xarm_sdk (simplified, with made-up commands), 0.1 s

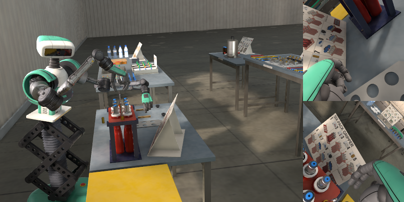R 566 -288 410, 0 -1 -100, 84 54 -1, 32, tips 15 23 124, 23 70 125, 7 70 126, -10 40 66, -22 39 60. L 587 243 98, 0 -1 -100, -29 96 -1, 23, tips 17 -20 106, 17 -74 107, 6 -43 75, -10 -40 66, -21 -39 60. Base. Camera 1014 -1834 799, -17 94 -28, 99 16 -5
right.set_servo_cartesian([565.5, -288.3, 410.1, -179.6, 0.2, 122.6])
right.set_gripper_position(283)
right.move_thumb(14.8, 23.1, 124.2)
right.move_index(23.4, 70.0, 125.4)
right.move_middle(6.7, 70.1, 125.6)
right.move_ring(-10.0, 40.0, 66.1)
right.move_little(-21.6, 38.8, 59.9)
left.set_servo_cartesian([587.3, 242.7, 97.7, -179.7, -0.2, -163.0])
left.set_gripper_position(206)
left.move_thumb(16.9, -20.2, 106.3)
left.move_index(16.6, -73.7, 107.0)
left.move_middle(6.0, -43.5, 74.6)
left.move_ring(-9.8, -40.1, 66.4)
left.move_little(-21.5, -39.0, 60.1)
base.move(0.0, 0.0, 0.0)

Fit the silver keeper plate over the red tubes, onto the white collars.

right.set_servo_cartesian([565.6, -288.4, 410.0, -179.6, 0.2, 122.6])
right.set_gripper_position(287)
right.move_thumb(14.7, 23.2, 124.2)
right.move_middle(6.8, 70.1, 125.7)
right.move_ring(-10.0, 40.1, 65.8)
right.move_little(-21.2, 39.3, 59.6)
left.set_servo_cartesian([587.1, 247.2, 74.3, -179.8, 0.1, -162.9])
left.set_gripper_position(207)
left.move_index(16.6, -73.8, 107.1)
left.move_middle(6.0, -43.5, 74.7)
left.move_little(-21.3, -39.1, 60.2)
base.move(0.0, -0.1, 0.0)
